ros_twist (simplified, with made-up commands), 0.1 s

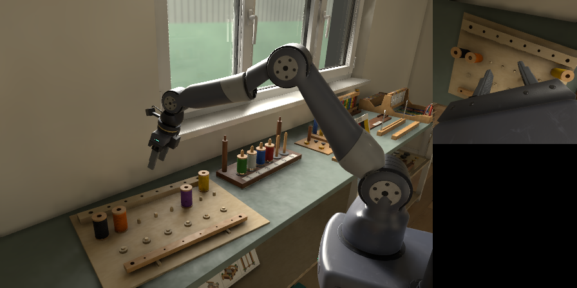R 710 16 203, 36 2 -93, 8 -100 0, 57. Base. Camera 160 793 649, 37 -85 -38, -91 -40 1

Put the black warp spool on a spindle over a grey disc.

twist: {linear: {x: 0.103, y: 0.206, z: -0.044}, angular: {x: 0.08, y: -0.10, z: 0.54}}
gripper: {position: 0.057}
cmd_vel: {linear: {x: 0.000, y: 0.000}, angular: {z: 0.00}}
